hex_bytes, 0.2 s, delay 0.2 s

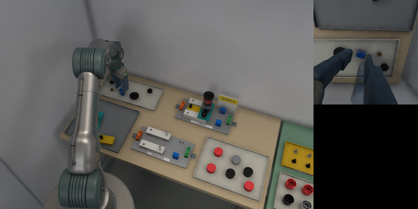R -220 1200 1041, 0 100 -1, -79 1 61, 36. Base. Camera 1261, -2 79 61, 100 2 0

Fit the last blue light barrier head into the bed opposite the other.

80080483E7FC7F580E99C800800800
